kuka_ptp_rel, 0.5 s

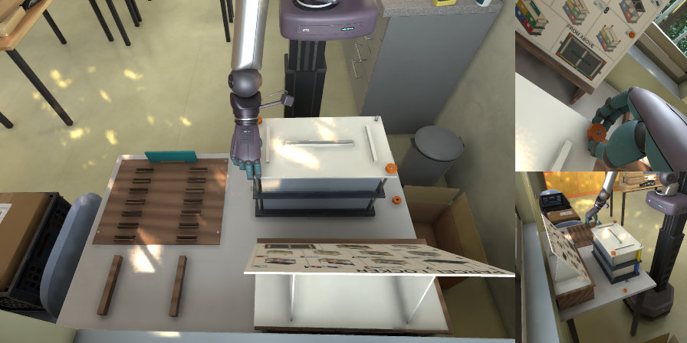R joints 30 53 1 107 -53 -20 27, 527 -183 252, 0 0 -100, 100 -1 0, 18, tips 15 29 124, 24 64 126, 6 61 125, -10 43 56, -22 41 51. Torso joints 926. Base. Camera 999 -123 917, -57 -6 -82, -3 100 -6

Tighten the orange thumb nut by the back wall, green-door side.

PTP_REL {A1 0.21, A2 -0.10, A3 0.01, A4 -0.08, A5 -0.26, A6 0.42, A7 0.24}
GRIP(26.0)
SET_thumb({thumb_x -3.7, thumb_y -26.3, thumb_z 7.4})
SET_index({index_x 3.3, index_y 20.3, index_z 5.6})
SET_middle({middle_x -0.4, middle_y 11.1, middle_z 3.2})
